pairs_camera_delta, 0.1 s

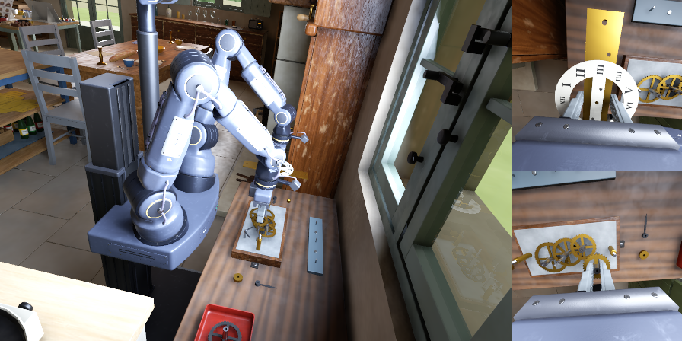R 15 146 987, -12 86 50, -17 48 -86, 12. L 79 -8 1235, -12 86 50, -18 48 -86, 48. Base. Camera 750, 12 -86 -50

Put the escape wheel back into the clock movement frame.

R: position x=-1 y=+5 z=+2 rotation rx=+0.0 ry=+0.1 rz=-0.1 grip=-12 | L: position x=+0 y=-2 z=-1 grip=-10 | base forward=+0 left=+0 turn_left=+0.0
